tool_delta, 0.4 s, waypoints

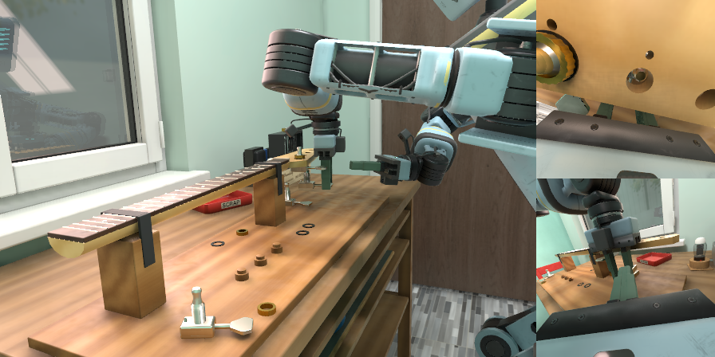R 210 181 1054, -98 -11 -16, -16 0 99, 0. L 134 217 1024, 0 100 0, 24 0 97, 31. Base. Camera 286, -1 19 98, 100 5 0

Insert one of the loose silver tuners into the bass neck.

R500500500500501499500 L502498496500501500469 B500500500
